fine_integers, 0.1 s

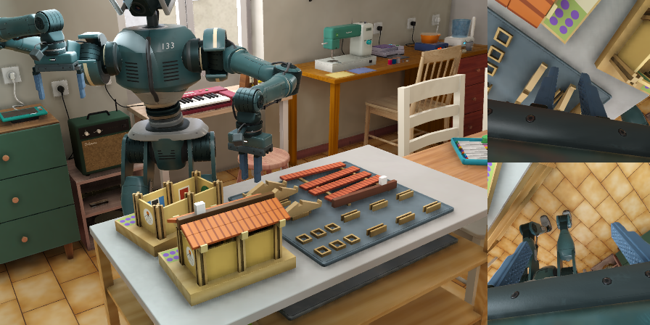R 350 -225 355, 0 0 -100, 0 -100 0, 110. L 556 327 168, 0 0 -100, -53 -85 0, 29. Base. Camera 1804 352 718, -93 -3 -38, -2 100 -4
35029,-22481,35549,-31406,-1,5,11000,55573,32715,16799,-30198,8639,-33,2899,0,0,0

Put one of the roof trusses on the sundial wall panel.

35037,-22485,35541,-31414,-2,3,11000,53328,37510,14793,-29444,10952,-5,2899,-3,1,0
